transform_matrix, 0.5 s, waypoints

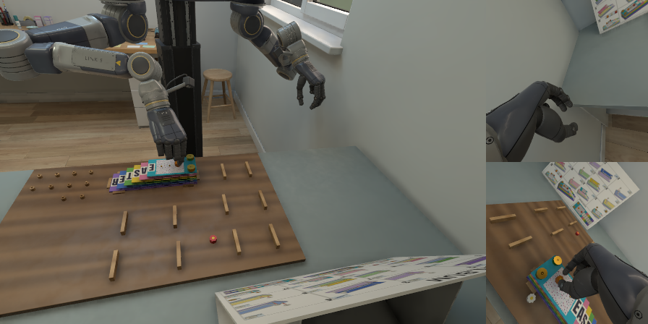R 452 -181 884, 0 0 -100, 99 13 0, 3, tips 15 34 125, 16 60 126, 6 44 74, -10 40 66, -21 39 59. L 391 308 945, 10 3 -99, -94 -34 -11, 30, tips 15 -24 125, 24 -69 125, 6 -69 126, -10 -40 66, -21 -39 60. Base. Camera 1000 -305 1311, -67 41 -62, 47 88 8
right matrix: -0.128 0.992 0.000 0.452 0.992 0.128 -0.003 -0.181 -0.003 0.000 -1.000 0.884; gripper: 0.003; thumb: 0.015 0.034 0.125; index: 0.016 0.060 0.126; middle: 0.006 0.044 0.074; ring: -0.010 0.040 0.066; little: -0.021 0.039 0.059
left matrix: 0.339 -0.935 0.104 0.391 -0.941 -0.338 0.030 0.308 0.007 -0.108 -0.994 0.945; gripper: 0.030; thumb: 0.015 -0.024 0.125; index: 0.024 -0.069 0.125; middle: 0.006 -0.069 0.126; ring: -0.010 -0.040 0.066; little: -0.021 -0.039 0.060
base: 0.000 0.000 0.000

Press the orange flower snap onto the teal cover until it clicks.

right matrix: -0.128 0.992 -0.001 0.457 0.992 0.128 0.001 -0.180 0.001 -0.001 -1.000 0.884; gripper: 0.001; thumb: 0.015 0.040 0.124; index: 0.017 0.052 0.125; ring: -0.010 0.040 0.065
left matrix: 0.339 -0.935 0.104 0.391 -0.941 -0.338 0.030 0.307 0.007 -0.108 -0.994 0.945
